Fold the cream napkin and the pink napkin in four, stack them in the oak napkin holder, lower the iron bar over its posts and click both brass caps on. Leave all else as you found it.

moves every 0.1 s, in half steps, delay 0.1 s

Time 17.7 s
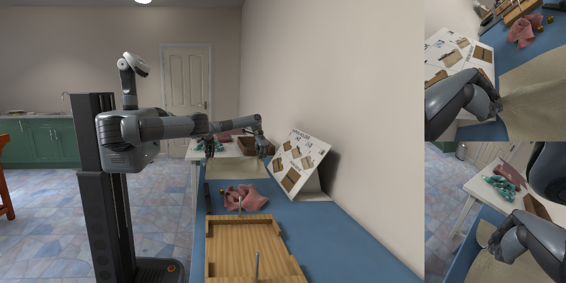C514 R493602559500600499515501599000t516534621i523545623m506546624r487547621e486532448 L576602559500600500467500594000t517466623i524452624m506455624r487453621e486556563

hold
hold
hold
Le496492508
Le495484514
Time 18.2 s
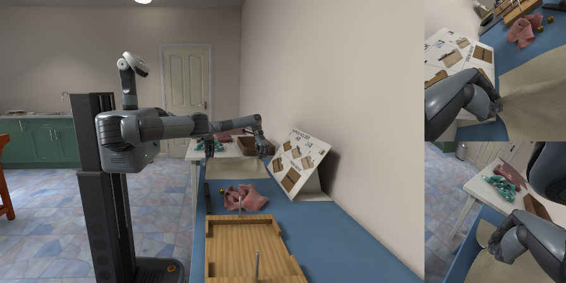C514 R493602559500600499514501599000t516534621i523545623m506546624r487547621e486532448 L576602559500600500467500594000t517466623i524452624m506455624r487453621e486556563

L500498500e495478518
Le497476516
L500500500e495472516
Le499472512
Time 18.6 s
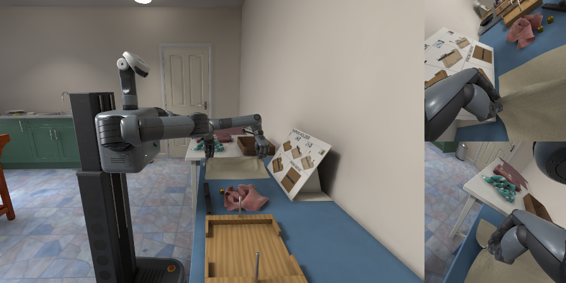C514 R493602559500600499514501599000t516534621i523545623m506546624r487547621e486532448 L576602559500600500467500594000t517466623i524452624m506454624r487453621e485552566

Le500474508
L500500498e502472506
Le504472504
R498496502 L500498502e506472500
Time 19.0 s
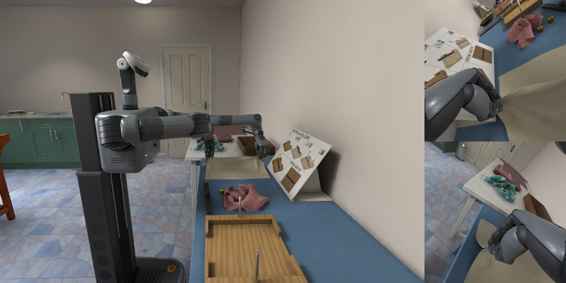C514 R493602559500600499514501599000t516534621i523545623m506546624r487547621e486532448 L576602558500600500467500594000t517466623i524452624m506454624r487453621e485546568

R499478514504500500500 L499478516500500498500e498474506
R500456532510500499500e491468516 L500456534500500494500e499474510
R498438546514500499500e485452525 L498436548500502492500
R497426552516500499500e481448529 L497424556499502490500
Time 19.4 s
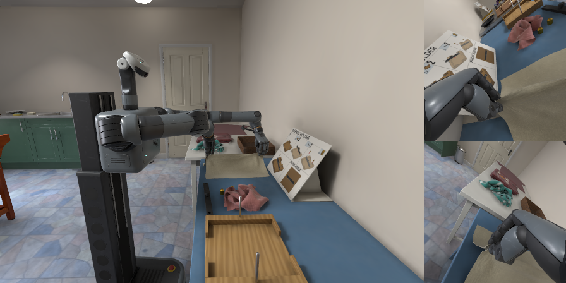C514 R493595564500600504514496599000t516534621i523545623m506546624r487547621e485529450 L576596563502600500467501594000t517466623i524452624m506454624r487453621e485540570

R497420554520500501500e487474519 L499416558499500490500
R497416552522500501500e493496510 L499416556499500488500
R498416546528500501500e498496502 L501414550501500486500
R500416540532502500500e500482496 L498414546501500484500
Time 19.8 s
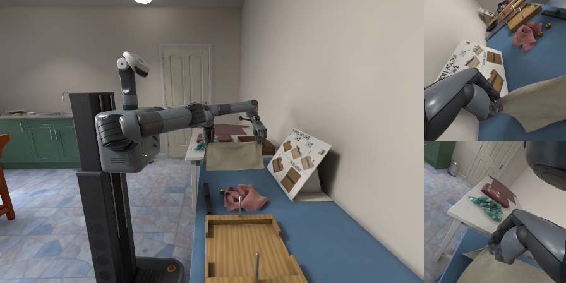C514 R493578576500598519514482597000t516534621i523545623m506546624r487547621e482523454 L576579575511599499467504594000t517466623i524452624m506454624r487453621e484533571

R500426530536502500500e503476486 L498426536501500480500
R497444518538500500500e513502475 L497442522501500478500
R496474498532498500500 L498470502499500482500
R497500476522498503500 L501496480497500488500
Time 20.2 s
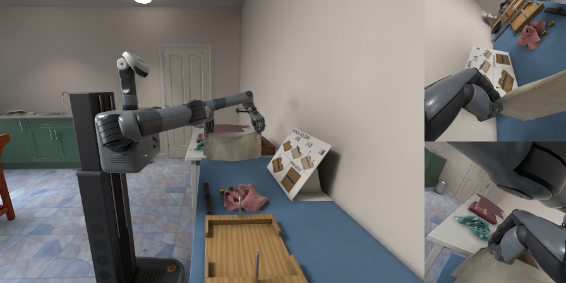C514 R493564582501591542514458590000t516534622i523545623m506546623r487547621e483520452 L576564582525597500468508594000t517466623i524452624m506454624r487453621e479528577

R499524450510500501500 L501526450496502494500
R498544430496500500500e525536435 L500544428496502498500
R496556420486500501500e519496437 L500554418494500502500
R496560420478500501500e511468449 L500558420492500504500
